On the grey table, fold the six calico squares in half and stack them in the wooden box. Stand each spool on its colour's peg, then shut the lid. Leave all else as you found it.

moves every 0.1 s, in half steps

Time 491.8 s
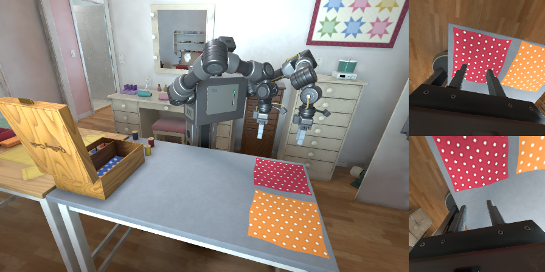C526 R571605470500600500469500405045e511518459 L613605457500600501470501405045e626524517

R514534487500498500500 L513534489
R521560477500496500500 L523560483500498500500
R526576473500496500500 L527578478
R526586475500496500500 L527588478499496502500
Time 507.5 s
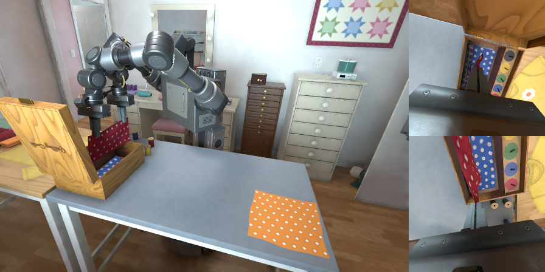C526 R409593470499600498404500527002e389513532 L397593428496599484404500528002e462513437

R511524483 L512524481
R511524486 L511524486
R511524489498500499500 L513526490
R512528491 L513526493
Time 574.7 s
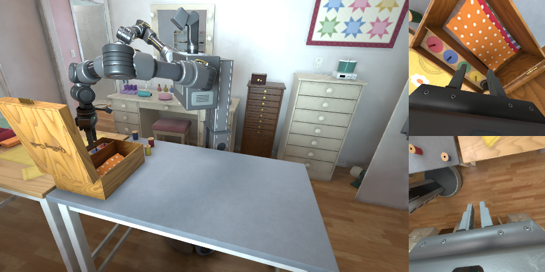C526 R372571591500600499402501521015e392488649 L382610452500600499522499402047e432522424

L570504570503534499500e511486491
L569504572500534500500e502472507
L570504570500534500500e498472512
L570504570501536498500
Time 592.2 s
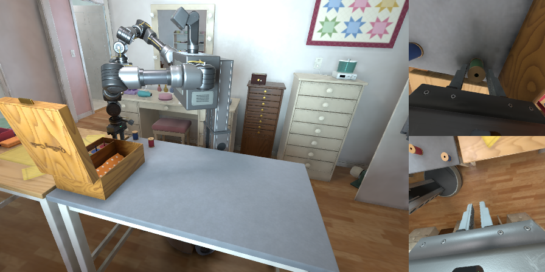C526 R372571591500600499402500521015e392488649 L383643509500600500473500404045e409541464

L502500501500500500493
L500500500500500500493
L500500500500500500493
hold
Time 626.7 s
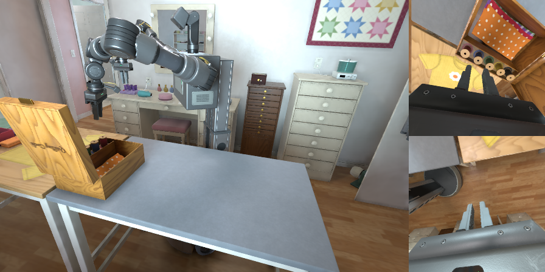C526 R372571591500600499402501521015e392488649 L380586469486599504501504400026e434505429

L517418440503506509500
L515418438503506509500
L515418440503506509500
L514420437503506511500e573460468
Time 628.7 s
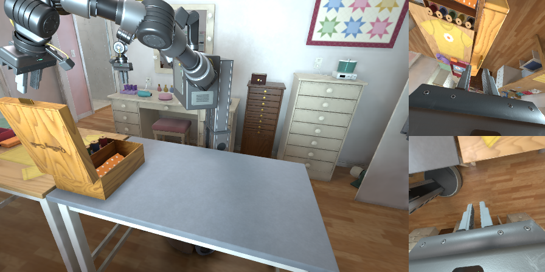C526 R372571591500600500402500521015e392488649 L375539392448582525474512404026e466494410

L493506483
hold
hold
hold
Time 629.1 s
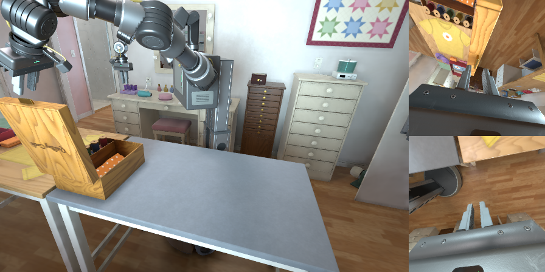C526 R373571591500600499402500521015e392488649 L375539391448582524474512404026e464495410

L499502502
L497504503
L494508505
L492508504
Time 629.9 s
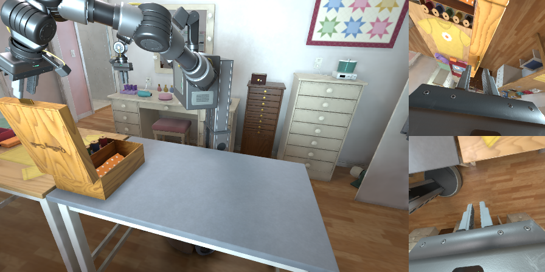C526 R372571591500600500402500521015e392488649 L373542393448582524474512404026e464497410

L494510505
L492510504
L492510504
L492510504
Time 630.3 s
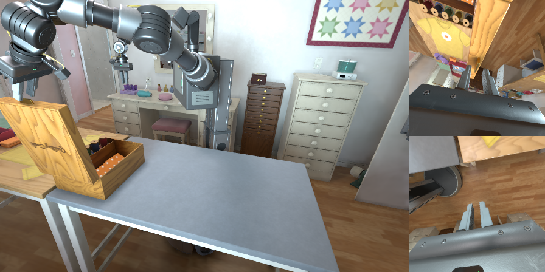C526 R372571591500600500402500521015e392488649 L371544393448582524474512404026e463498410

L494508505
L495508503
L495508503
L492510504
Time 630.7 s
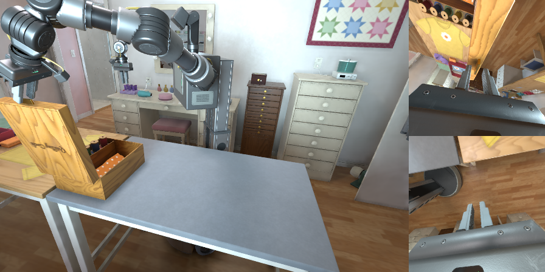C526 R372571591500600500402500521015e392488649 L370546394448582524474512404026e462499409

L494508505
hold
L500500500
L500500500502500501500
L500500500
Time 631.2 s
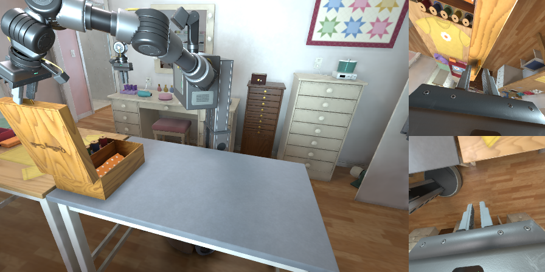C526 R372571591500600499402500521015e392488649 L369547394448581525474512404026e462500409

hold
L500500500500500500493
L501500498
hold
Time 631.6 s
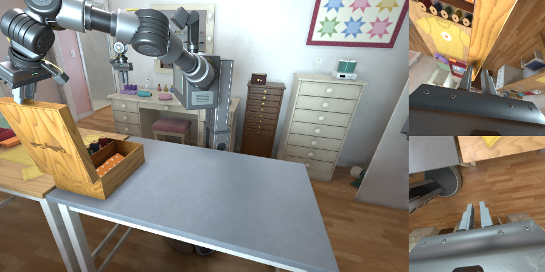C526 R372571591500600500402500521015e392488649 L369547394447581525474513404019e462500409

L501498498498500499493
hold
L501498503
L503498505497500501500
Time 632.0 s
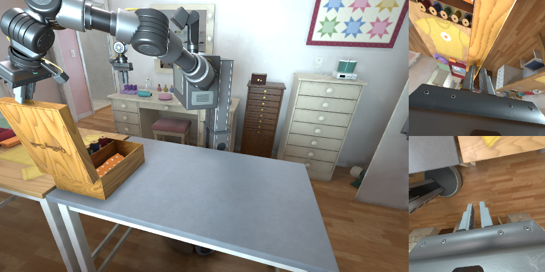C526 R372571591500600500402500521015e392488649 L369547394448582524474512404013e462500409

L503496511496500501500
L507494519493500502500
L509492526491500501500
L511492531489500501500
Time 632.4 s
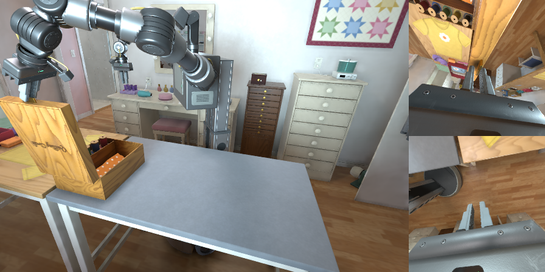C526 R372571591500600500402501521015e392488649 L371546398447582520474506404014e466500407

L511492537487502500500
L513494540487500500500
L512494542487500500500
L512496542487500500500
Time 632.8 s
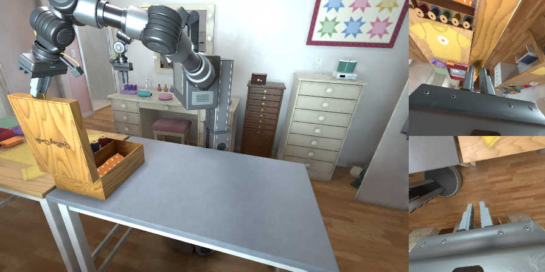C526 R372571591500600500402501521015e392488649 L373545406447584512474497404014e470498406

L513496540487500500500
L513498540487500500500
L513500540487500500500
L514500542487502500500e508484507
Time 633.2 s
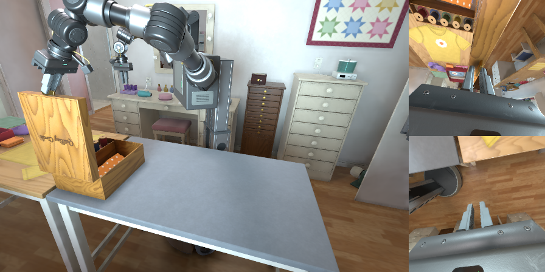C526 R372571591500600500402501521015e392488649 L375545414446584505474489404014e473497406

L512500542487500500500
L512502542487500500500
L512504542485500500500
L513506540485500500500
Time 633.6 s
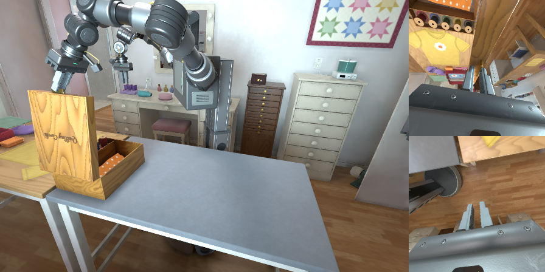C526 R372571591500600500402500521015e392488649 L378545422446584496474479406014e474494408

L511506539486500498500
L511506539488498498500
L510508541488498498500
L513510540488498498500
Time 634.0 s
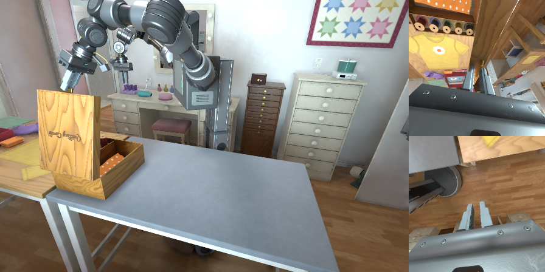C526 R372571591500600500402500521015e392488649 L380547430447584488475471408014e471491410

L512510535488500498500
L510508528492500499500
L508506521494500498500
L506504514496500499500
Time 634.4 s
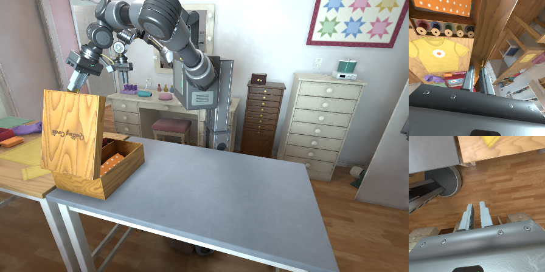C526 R372571591500600500402500521015e392488649 L381548435448584483475466409014e468488413

L504502508
hold
hold
hold
L501504509498498499500
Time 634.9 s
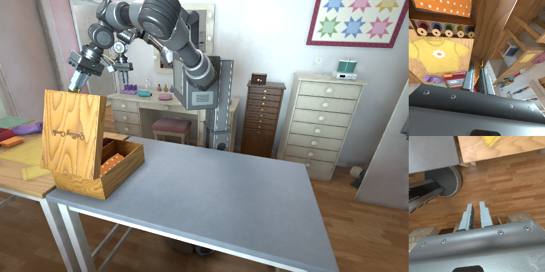C526 R372571591500600500402500521015e392488649 L382548436448584483475466410013e468488414

L503508518496498499500e486486517
L506512529492498498500e481478526
L508512536490498497500e478470535
L512516542491498495500e477464545
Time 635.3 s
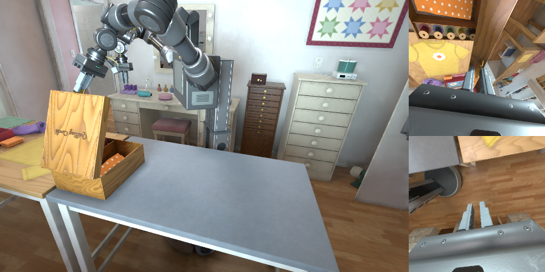C526 R372571591500600500402500521015e392488649 L383551442450584478476461411013e465484418

L514518542491496495500e473466546
L514520542491496495500e467476544
L513522540492496493500e463482545
L513526540492498493500e462484547
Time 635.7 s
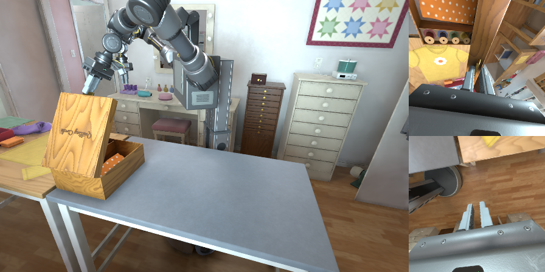C526 R372571591500600500402500521015e392488649 L386555450454584471476457413014e458479427

L513526540490498493500e464478556
L511526539490498493500e467474563
L510522535490500491500e471478560
L509522532492502491500
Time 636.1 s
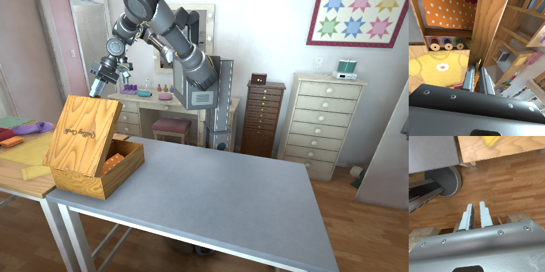C526 R372571591500600499402500521015e392488649 L388560457459584465474453416014e452474439

L508522528492502491500
L508520521494502494500
L505516516495500494500
L503508509
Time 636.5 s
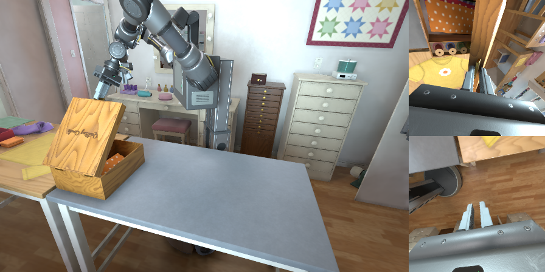C526 R372571591500600500402500521015e392488649 L389564462462584462472450418014e446474446

hold
hold
hold
L501500498498502499513
hold
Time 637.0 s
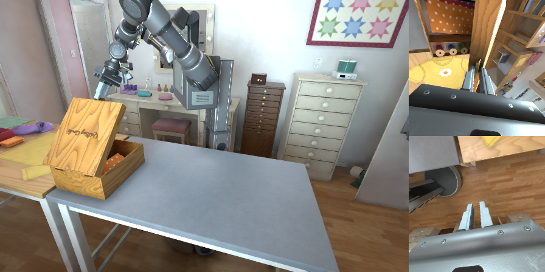C526 R372571591500600499402500521015e392488649 L389564462462584462471450418014e446474446

L499502497498502499500
L499504497499502497500
L498506499
L499506502
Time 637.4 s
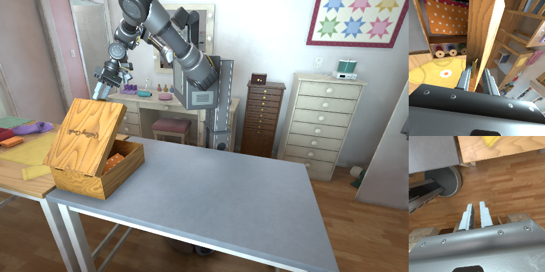C526 R372571591500600499402500521015e392488649 L389565462463585462469450419027e445474447

L499506502498500499500
hold
hold
hold
L499500497500500500519
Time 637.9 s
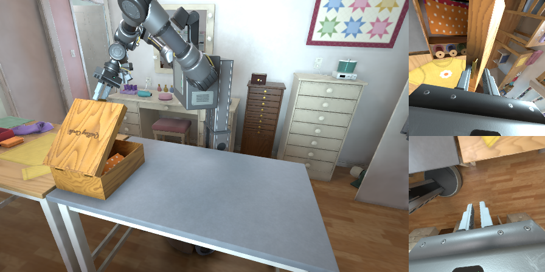C526 R372571591500600499402500521015e392488649 L389565462463584461469449419027e444475447

L499502496501498498500
L499504497499498497500
L498504499499500497500
L499506502497502497500
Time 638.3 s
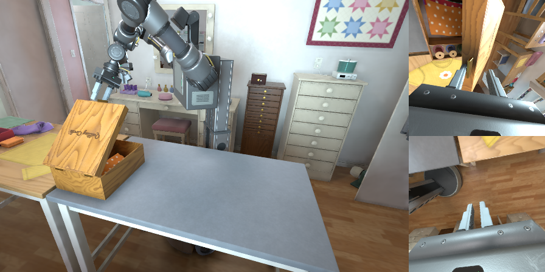C526 R372571591500600499402500521015e392488649 L388566462464585461469450419046e443475448

L501506504
hold
hold
hold
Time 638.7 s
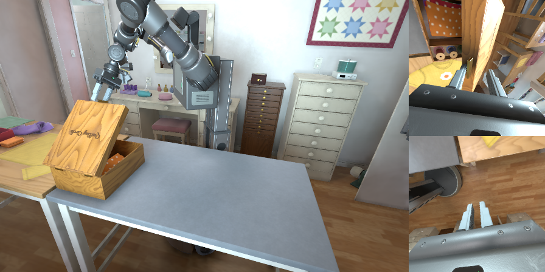C526 R372571591500600499402500521015e392488649 L388567462465585460468449420046e442475449

L500502500498500499520
L500502500497500497500
L500506500
L501510504497500495500
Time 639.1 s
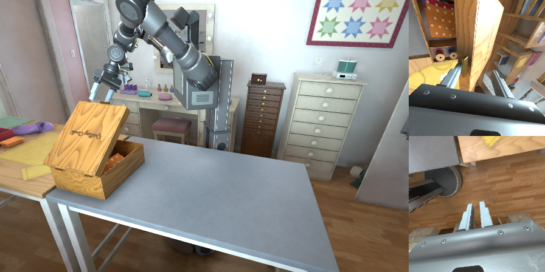C526 R372571591500600499402500521015e392488649 L388568463466585459467448421066e441476450

L504518514495500494500
L505528523494500492500
L506536527494502492500
L506538529494502492500e467514546
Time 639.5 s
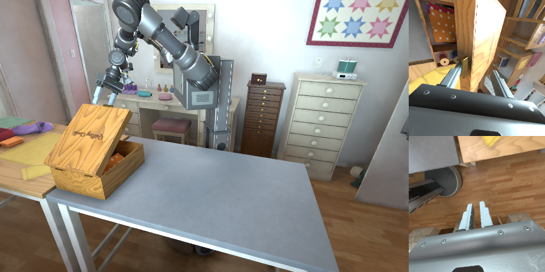C526 R372571591500600499402500521015e392488649 L389573467471585456464447423066e436478456

L507540530492504491500e470508556
L508540528492504491500e474506563
L507542525492504491500e474512557
L505542525494504492500e470522547
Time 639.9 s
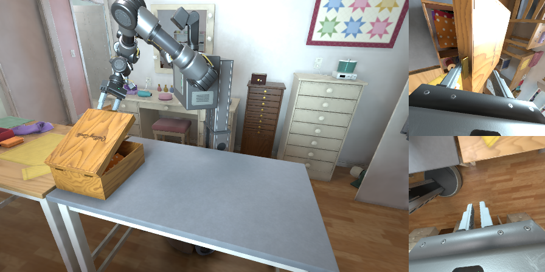C526 R372571591500600499402500521015e392488649 L390582472475584452459446427066e430480467

L505544523494504492500
L504544522494502492500
L504546520494502494500
L505546518495502494500
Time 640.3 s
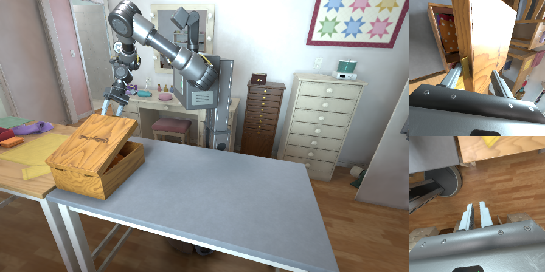C526 R372571591500600500402500521015e392488649 L391591477478583449455445430066e424487475

L505546516495502494500
L503544516495502494500
L504544514495502496500
L503542511497502497500
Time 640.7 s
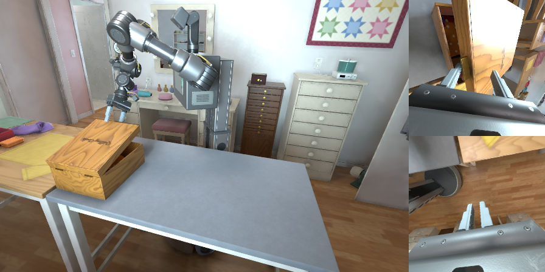C526 R372571591500600500402500521015e392488649 L392600480480582447452444432066e418495481

L503538509497500497500
L502534507497500497500
L505532506
L505528506499500497500
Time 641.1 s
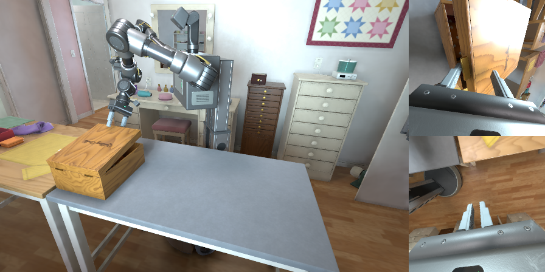C526 R372571591500600499402500521015e392488649 L392607482482582445451444433066e415501484

L503526503499500497500
L501522503
L499512502
hold
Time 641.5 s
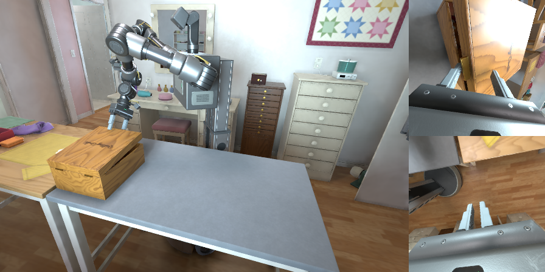C526 R372571591500600499402500521015e392488649 L393610482483581445451444433066e413505486

hold
hold
L500502500
L498506499498500499500
L498510499499500497500
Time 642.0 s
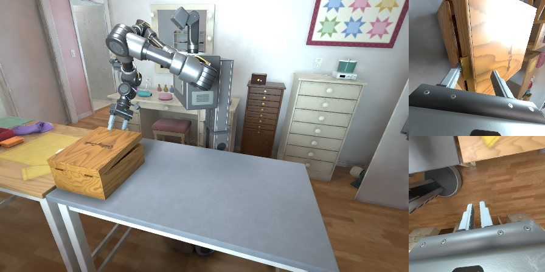C526 R372571591500600499402500521015e392488649 L392611483483581444451444434067e413506486

L498512499
L500512500
L500512500498500499500
L503512499
